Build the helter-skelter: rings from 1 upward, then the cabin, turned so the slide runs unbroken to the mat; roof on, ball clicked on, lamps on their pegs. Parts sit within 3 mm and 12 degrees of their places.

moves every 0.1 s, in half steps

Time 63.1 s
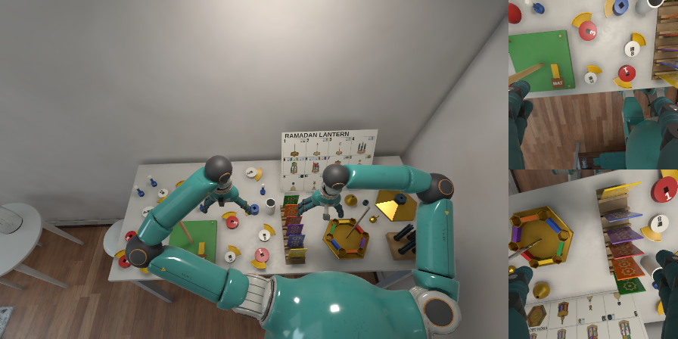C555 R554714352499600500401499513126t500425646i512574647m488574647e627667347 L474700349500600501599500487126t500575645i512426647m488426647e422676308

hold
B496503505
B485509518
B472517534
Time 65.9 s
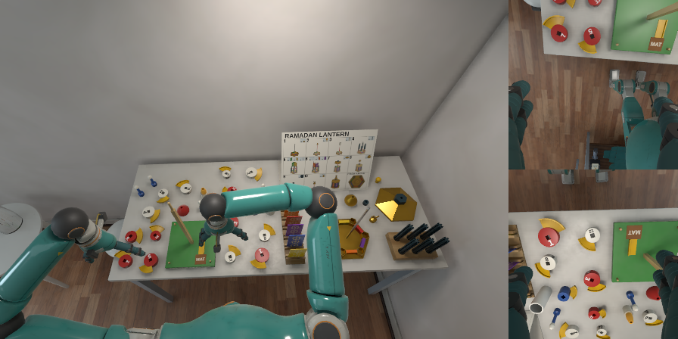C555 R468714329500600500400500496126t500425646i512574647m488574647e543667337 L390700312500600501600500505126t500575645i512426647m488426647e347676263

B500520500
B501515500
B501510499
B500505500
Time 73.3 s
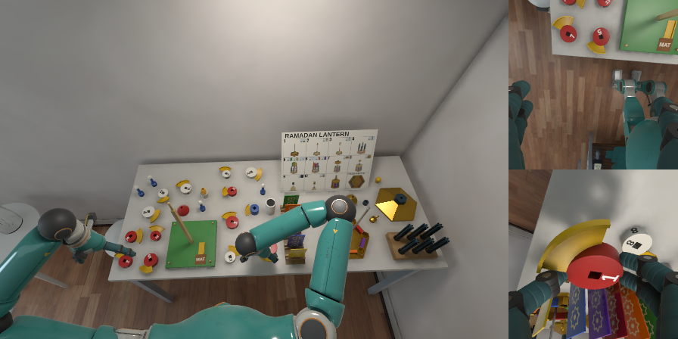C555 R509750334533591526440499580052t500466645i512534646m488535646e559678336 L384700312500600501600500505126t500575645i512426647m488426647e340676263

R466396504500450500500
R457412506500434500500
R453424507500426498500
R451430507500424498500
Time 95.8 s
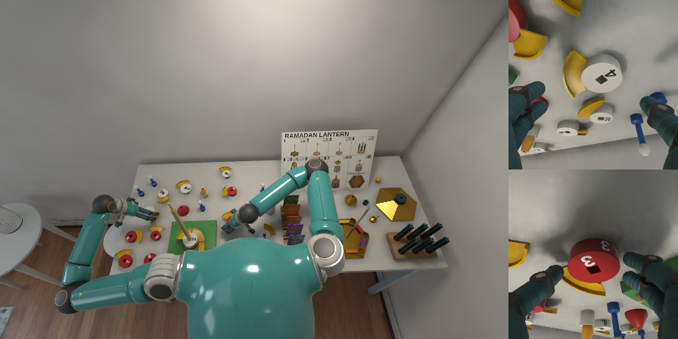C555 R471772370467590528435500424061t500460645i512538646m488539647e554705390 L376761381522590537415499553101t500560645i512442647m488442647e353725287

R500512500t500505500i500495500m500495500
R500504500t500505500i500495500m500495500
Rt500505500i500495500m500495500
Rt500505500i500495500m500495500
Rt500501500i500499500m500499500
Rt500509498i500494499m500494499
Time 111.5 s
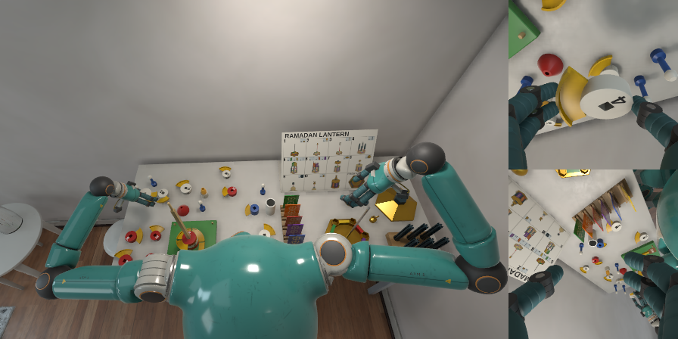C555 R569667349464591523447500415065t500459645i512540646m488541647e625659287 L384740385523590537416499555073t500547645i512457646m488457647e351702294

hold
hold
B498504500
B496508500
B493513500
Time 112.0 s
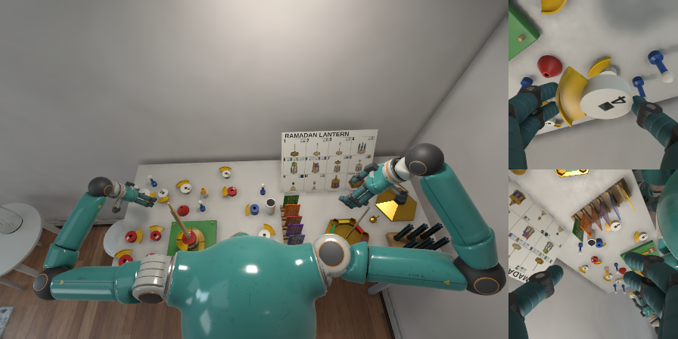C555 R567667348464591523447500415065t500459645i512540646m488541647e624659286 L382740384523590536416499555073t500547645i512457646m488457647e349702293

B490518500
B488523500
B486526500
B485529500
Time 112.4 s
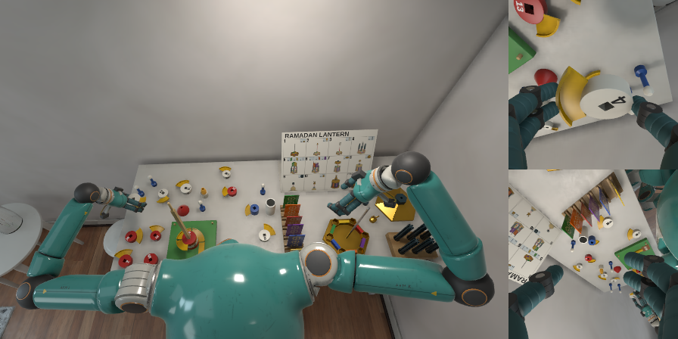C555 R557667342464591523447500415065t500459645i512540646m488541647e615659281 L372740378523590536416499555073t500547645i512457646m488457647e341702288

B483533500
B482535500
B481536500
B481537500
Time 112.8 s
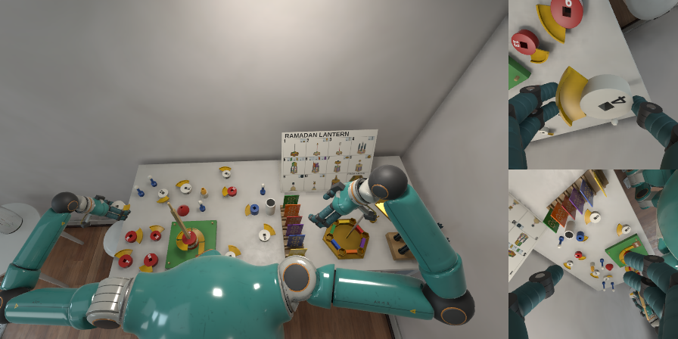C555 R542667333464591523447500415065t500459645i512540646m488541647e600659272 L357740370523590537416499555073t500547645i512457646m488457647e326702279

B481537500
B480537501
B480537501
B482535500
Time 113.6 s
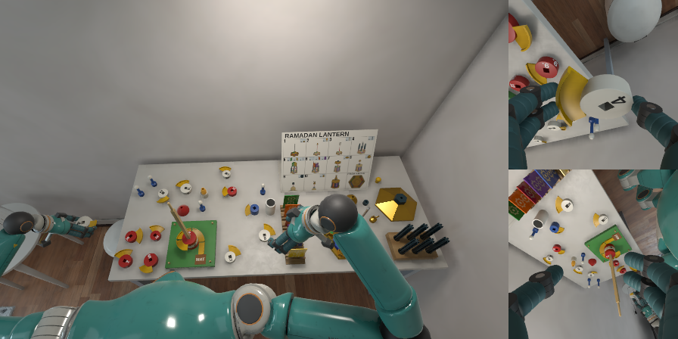C555 R514667317464591523447500415065t500459645i512540646m488541647e572659256 L329740353523590537416499555073t500547645i512457646m488457647e298702262

B490518500
B493513500
B496509500
hold
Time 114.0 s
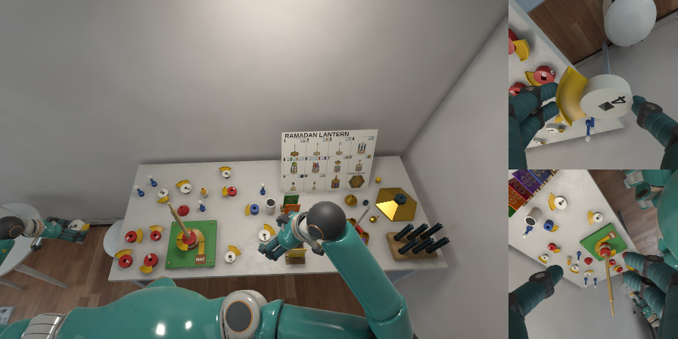C555 R509667313464591523447501415065t500459645i512540646m488541647e566659252 L324740350523590537416499555073t500547645i512457646m488457647e292702259

hold
hold
hold
hold
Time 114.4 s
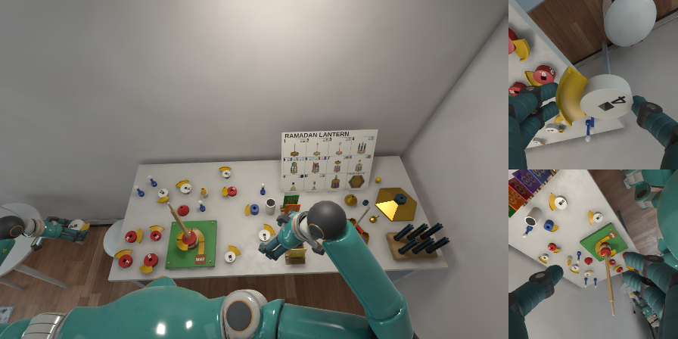C555 R510667314464591523447500415065t500459645i512540646m488541647e566659252 L324740350523590537416499555073t500547645i512457646m488457647e292702259

hold
hold
hold
L523474514500502500500
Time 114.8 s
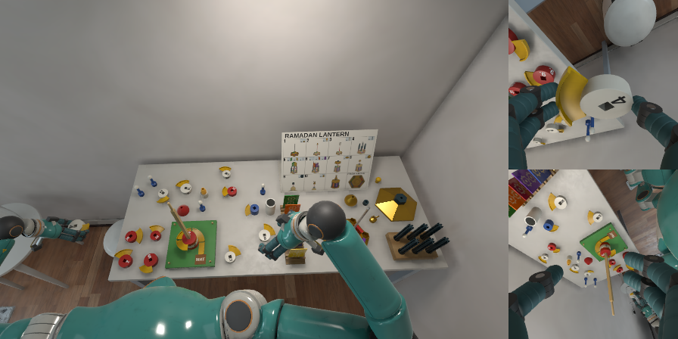C555 R509667314464591523447500415065t500459645i512540646m488541647e566659252 L325739350523590536416499555073t500547645i512457646m488457647e292702259

L547446528500504500500
L569422539500506500500
L578416543500506500500
L576416537500506500500e509422574
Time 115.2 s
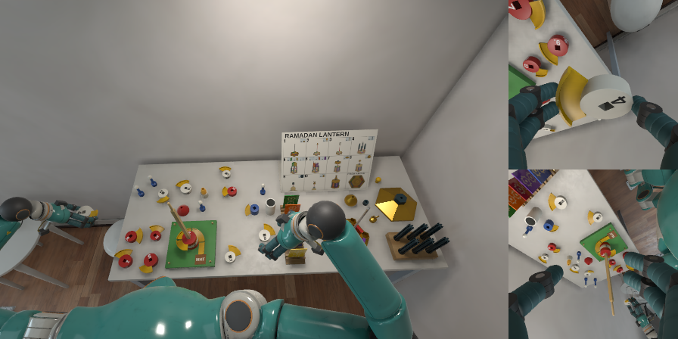C555 R509667314464591523447500415065t500459645i512540646m488541647e566659252 L340723359524590535419498559073t500547645i512457646m488457647e291690272

L570424527e513444567
L571428521500506498500
L585424514500508498500
L597412507500508498500
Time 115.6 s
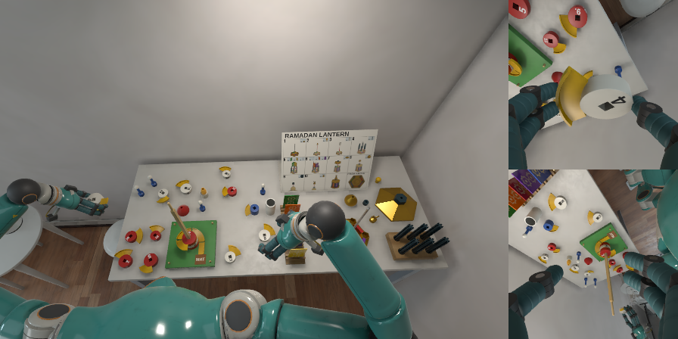C555 R509667314464591523447500415065t500459645i512540646m488541647e566659253 L356707362526590534421499562073t500547645i512457646m488457647e295683288

L606410494500506500500
L607414482500506500500
L608418468502508499500
L607424458502508499500e554444568
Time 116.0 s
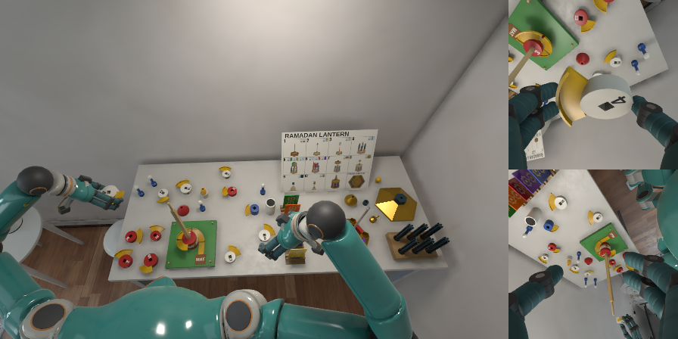C555 R509667314464591523447500415065t500459645i512540646m488541647e566659253 L380689357527590533425498566073t500547645i512457646m488457647e306679309

L608428452500506500500e556424559
L612432453500506498500e563420554
L619446457500506498500e580434562
L624456464500506498500e590428554
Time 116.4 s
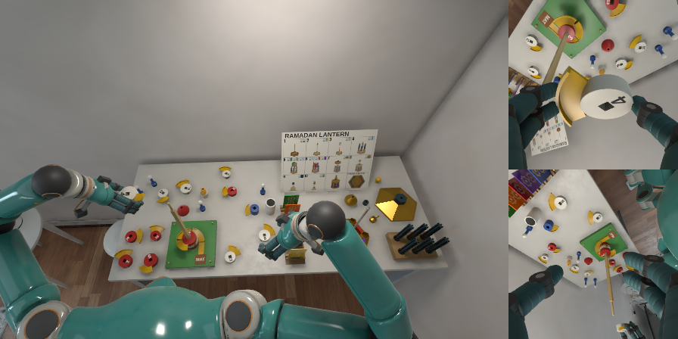C555 R509667314464591523447500415065t500459645i512540646m488541647e566659253 L404676347529590532427498569073t500547645i512457646m488457647e320663322

L628476473e599440552
L626486481e606452548
L603500490
L573506497500502498500
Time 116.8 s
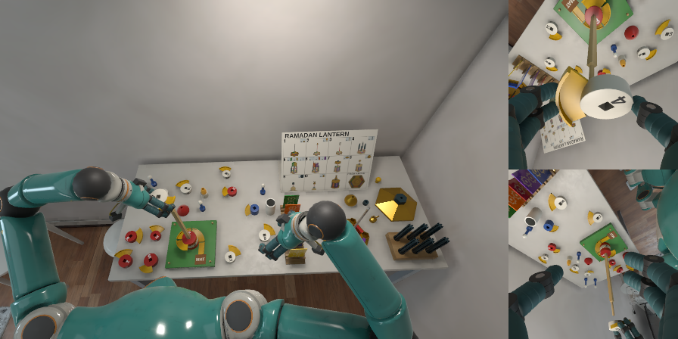C555 R510667314464591523447500415065t500459645i512540646m488541647e566659253 L428674344529590532428499569073t500547645i512457646m488457647e342652332

L537504499
hold
hold
hold
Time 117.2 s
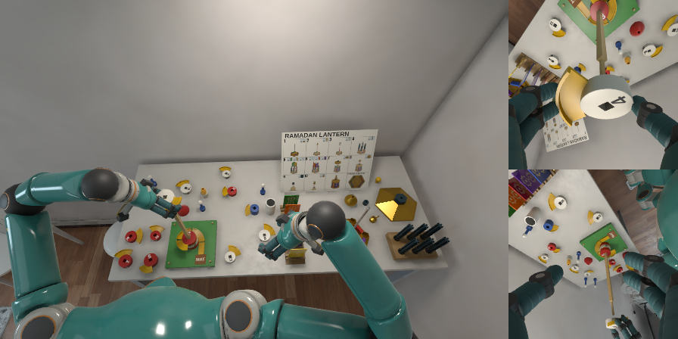C555 R509667314464591523447500415065t500459645i512540646m488541647e566659252 L431675343530590532429499570073t500547645i512457646m488457647e346652334

L500512498498500500500
L501524496498498500500
L499534498
L498538500
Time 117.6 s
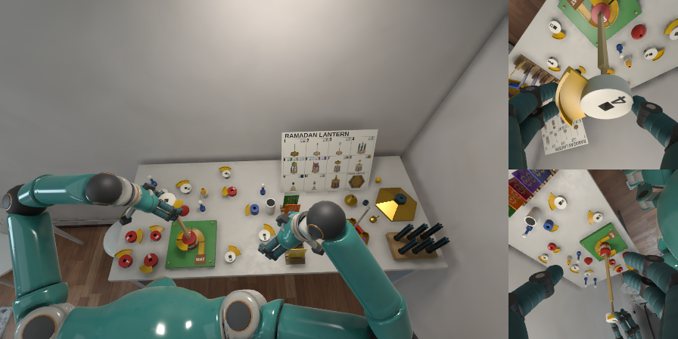C555 R509667314464591523447500415065t500459645i512540646m488541647e566659252 L431680343530590531428500569073t500547645i512457646m488457647e345654334

L500544500
L500548500
L500550500
L500552500
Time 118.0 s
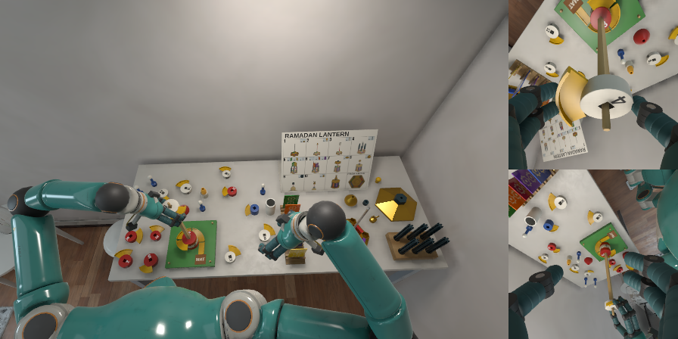C555 R509667314464591523447500415065t500459645i512540646m488541647e566659252 L431690343530590531428500569073t500547645i512457646m488457647e343659335

L500554500
L500560500
L500572500
L500584500
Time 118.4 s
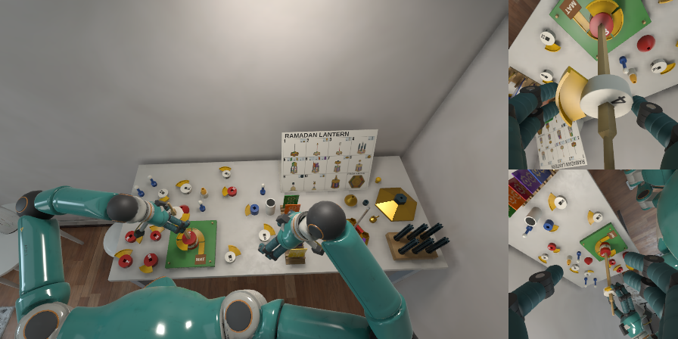C555 R509667314464591523447500415065t500459645i512540646m488541647e566659252 L431705342530590531428500570073t500547645i512457646m488457647e342667337

L500590500
L500592500
L500592500
L498594500
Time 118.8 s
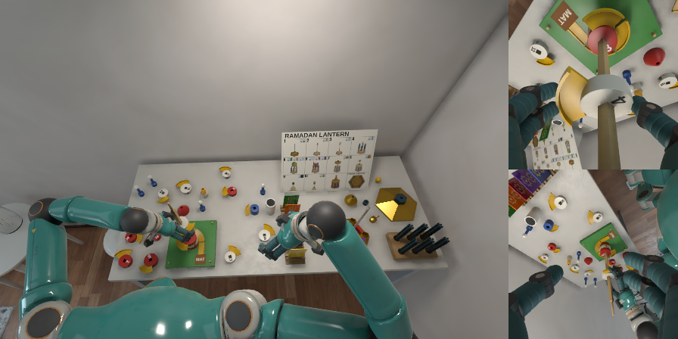C555 R509667314464591523447500415065t500459645i512540646m488541647e566659252 L432724342531590530428501570073t500547645i512457646m488457647e341680338

L500594500e497556497
L500592498e497554495
L500588498e498556493
L498582500e498554491
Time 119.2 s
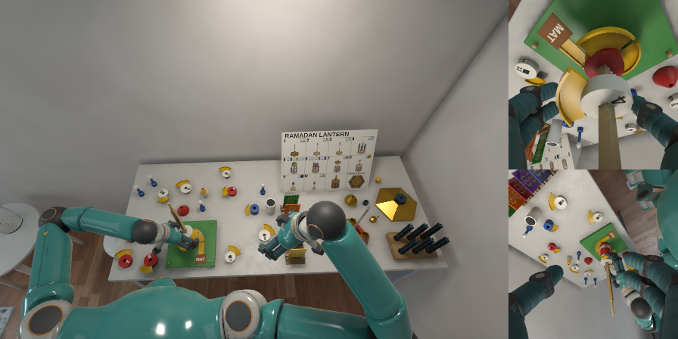C555 R509667314464591523447500415065t500459645i512540646m488541647e566659252 L432744342531590530428501570073t500547645i512457646m488457647e340692337

L500566500e500542492
L500546500
L500522500
hold
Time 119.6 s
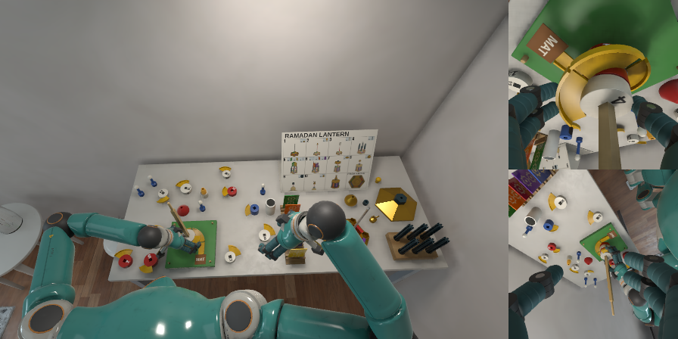C555 R509667314464591523447500415065t500459645i512540646m488541647e566659252 L432752342531590530429501570073t500547645i512457646m488457647e339699335

L500500500
hold
R497502503t500496500i500503500m500503500 Lt500482499i500515499m500515499
R481518520 L500500500t500494500i500505500m500505500
R459536542m500503500 L500502502t500501500i500499500m500499500
R442550564 L500502502t500502500i500498500m500498500
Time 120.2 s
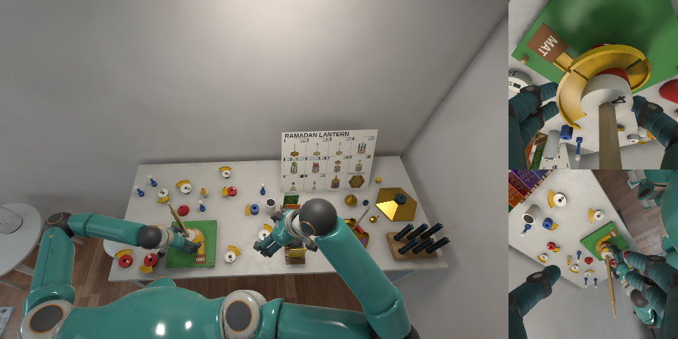C555 R505671318464591523447500415070t500456645i512543646m488543647e566658256 L432752342531590530429501570075t500549645i512456646m488456647e339699335

R428560577 L500500502t500503500i500497500m500497500
R423566582502498500500 L500498500t500504500i500496500m500496500
R423566582 L498492500t500506500i500491500m500492500
R423566582 L492466490500506500500t500503500i500493500
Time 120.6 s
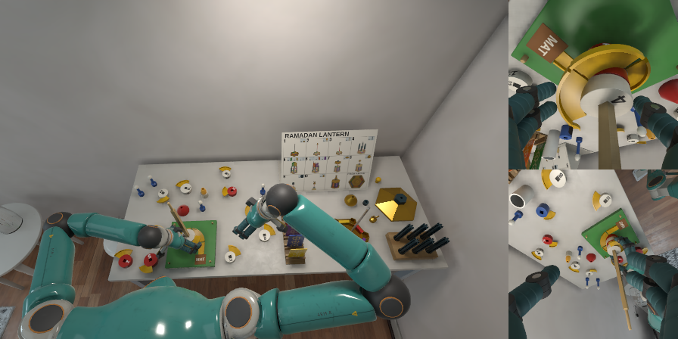C555 R489685335464591522448501415071t500455645i512543646m488544647e566655278 L432751342531590530428501570084t500553645i512452647m488452647e339699335

R423566582 L480442481500514500500m500495500
R421566582501500502500 L461434464500532500500
R421566582e457526621 L449444455500550502500e422440463
R420566584502500500500e448528613 L450470468500568502500e419452450
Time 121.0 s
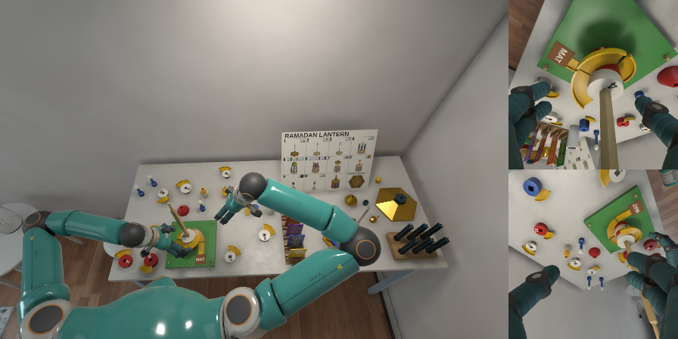C555 R473699353464591522448500414071t500455645i512543646m488544647e559660306 L424739335536590523446500584090t500554645i512447647m488447647e329689331

R422564584 L460496488500578500500e430474448
R422566584502500500500 L466510498498582500500e446490458
R424566585 L467512502500582500500e468496472
R424566585502500500500 L468510503500584500500
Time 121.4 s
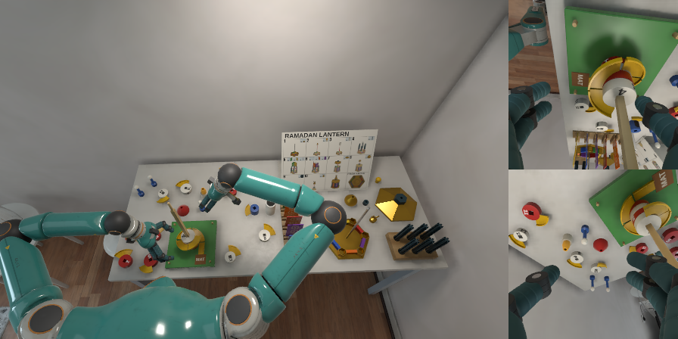C555 R456713371464591522449500414071t500455645i512543646m488544647e545668327 L416740333543590500501499600090t500554645i512447647m488447647e317685322

R422566584 L469510501500584500500
R422568584502500500500 L469512501500584500500
R422566584 L471512501500584500500
R424566585e408538548 L471510501500584500500
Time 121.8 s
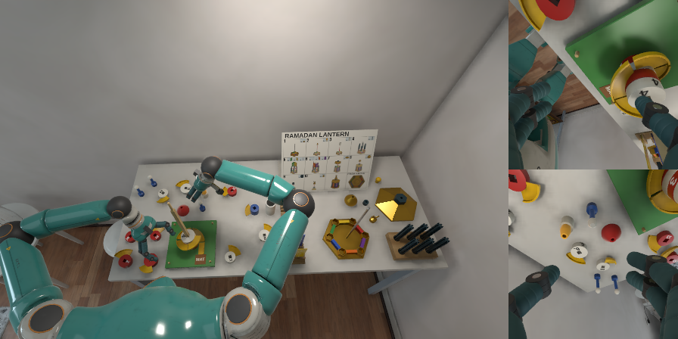C555 R439728388463591521449500414071t500455645i512543646m488544647e527677341 L409742333535591476559499581090t500554645i512447647m488447647e318688323

R424568585502500500500e401536542 L471510501500584498500
R425568583 L471512499500584500500
R426572579 L471512499502584500500
R436584571 L471510499502582500500e533500524
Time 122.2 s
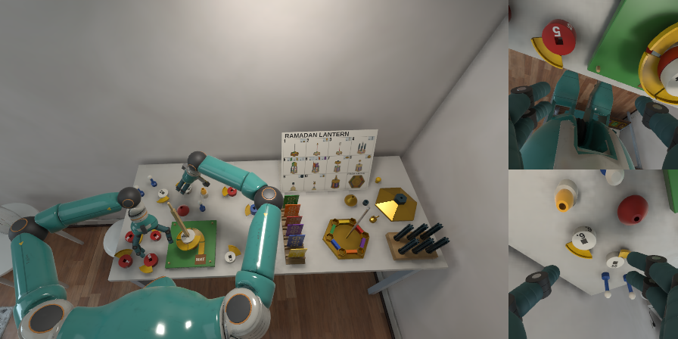C555 R423743406463591521450499413071t500455645i512543646m488544647e504687349 L402745333514591461595499531090t500554645i512447647m488447647e324690328

R447592557502500499500 L471510499500582500500e534498522
R466584537 L472510497500582500500e532500520
R483564519 L472516497500582500500e529504517
R494536509 L473536494502578500500e523500514
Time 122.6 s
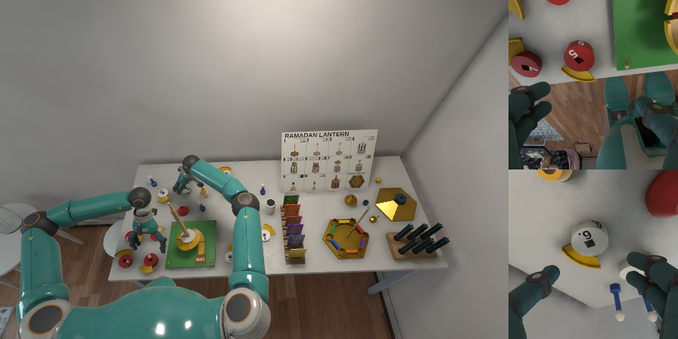C555 R415760414464591521450500413071t500455645i512543646m488544647e488696349 L395748333489591460596499471090t500554645i512447647m488447647e331691332

R499512504 L474558490502568500500e516500510
L478566489500542500500e507514504
L488562489500518500500
L495538495
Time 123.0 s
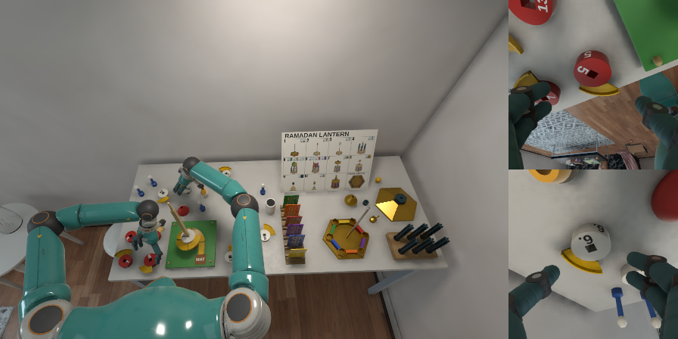C555 R415762414464591522450501413071t500455645i512543646m488544647e488697349 L391760330476591466581499441090t500554645i512447647m488447647e333693333

L499514498
hold
hold
L497518497500502500500t500493500i500504500m500504500
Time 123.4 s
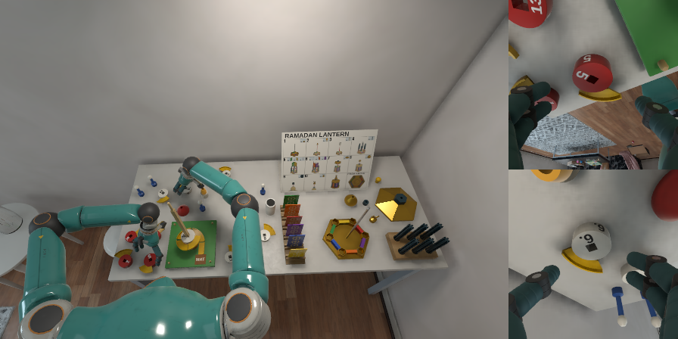C555 R415762414464591522450501413071t500455645i512543646m488544647e488697349 L391762330476591467580499441090t500554645i512447647m488447647e333694333

L494538492t500492500i500505500
L496544493i500505500m500505500
L499536498500502500500t500498500i500505500m500505500
L498530500i500505500m500505500
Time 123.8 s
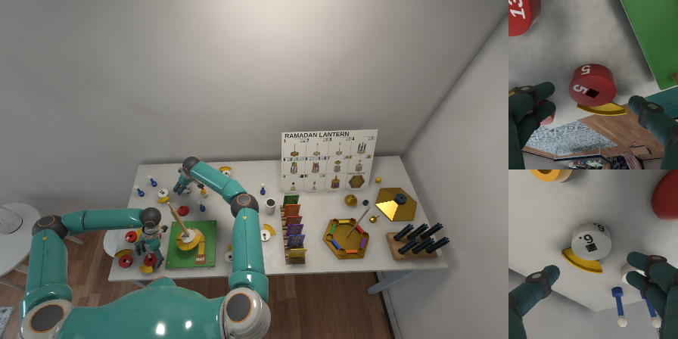C555 R415762414464591522450501413071t500455645i512543646m488544647e488697349 L390770329476591467579499439078t500547645i512452646m488451647e333699332

R500500500 L498524500i500505500m500505500
L500514500t500499500i500505500m500505500
Lt500497500i500505500m500505500
Li500505500m500505500
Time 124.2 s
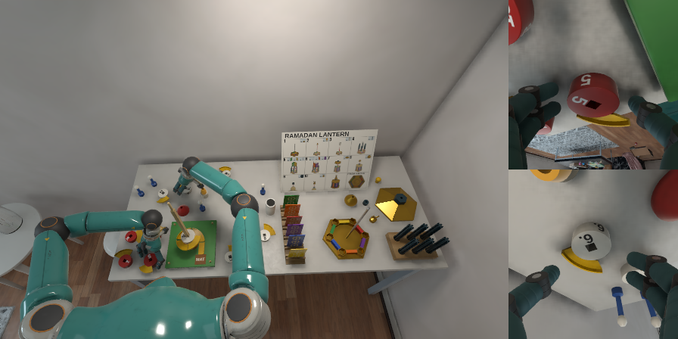C555 R415762414464591522450501413071t500455645i512543646m488544647e488697349 L390773329475591467579500439071t500545645i512456646m488458647e333701332

Lt500496500m500505500
Lt500495500i500505500m500505500
Lt500495500i500505500m500505500
Lt500495500i500505500m500505500
Lt500495500i500505500m500505500
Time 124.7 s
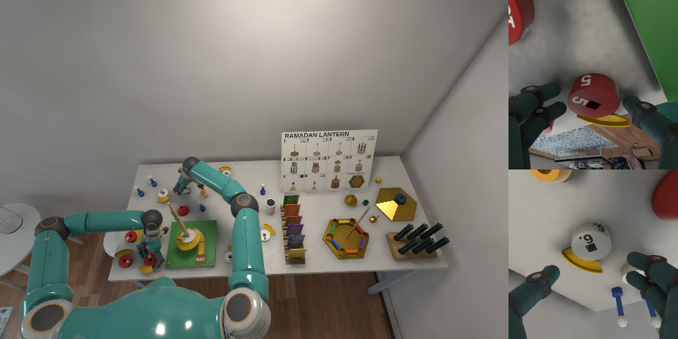C555 R415762414464591522450501413071t500455645i512543646m488544647e488697349 L390773329475591467579500439062t500540645i512458646m488464647e333701332

Lt500495500i500500501m500505500
Lt500495500m500505500
Lt500495500m500505500
Lt500495500m500501500
Lt500493499i500507500m500506499
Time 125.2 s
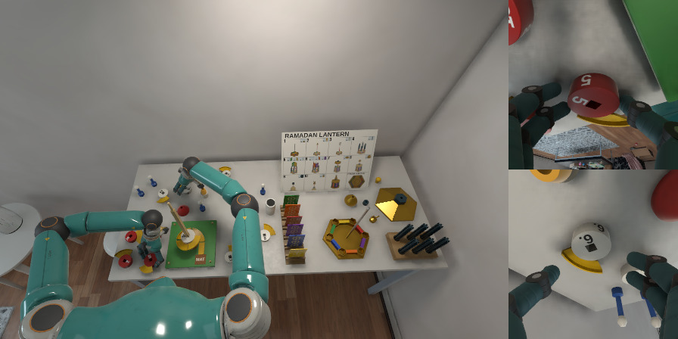C555 R415762414464591522450501413071t500455645i512543646m488544647e488697349 L390773329475591467579500439054t500535646i512459647m488468647e333701332

Lt500485497i500514499m500513497
Lt500479494i500520497m500519495
Li500517497m500520495
L500494498t500478493i500512498m500525493
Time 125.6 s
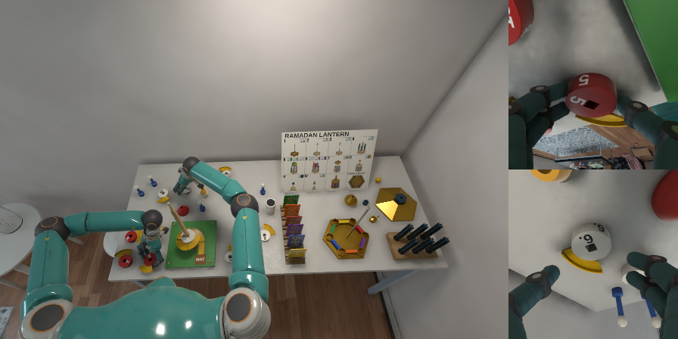C555 R415762414464591522450501413071t500455645i512543646m488544647e488697349 L390773329475591467579500439046t500531645i512467646m488468647e333701332

L500466498
L500432500t500478493
L500402502500496500500
L501388502500490500500
